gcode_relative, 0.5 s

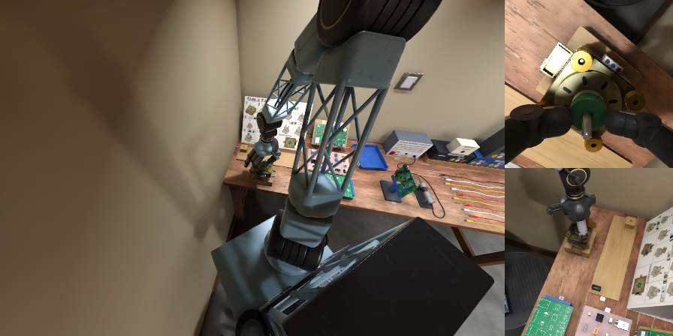R 466 -166 132, 0 0 -100, 10 99 0, 27, tips 0 -27 158, 30 95 176, 0 23 160, -30 96 176. Base. Camera 5 167 835, 53 -29 -80, -49 -87 0

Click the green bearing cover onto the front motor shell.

G91 G1 X0.1 Y-0.1 Z-6.8 A0.0 B0.0 C0.0 S12.5
M100 (thumb) 0.0 8.1 -3.9
M100 (index) 0.0 -2.3 0.8
M100 (middle) 0.0 -11.1 -7.8
M100 (ring) 0.0 -3.3 0.9
